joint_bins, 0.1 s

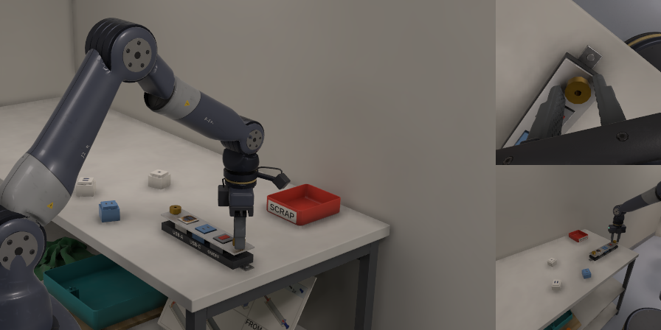R joints -6 44 77 0 59 37, 564 49 57, 0 0 -100, -53 -85 0, 33. Torso joints 465. Base. Camera -328 -1209 772, 55 76 -34, 82 -58 3

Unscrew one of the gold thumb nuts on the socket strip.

128 128 128 128 128 170 77 128 128 128 128
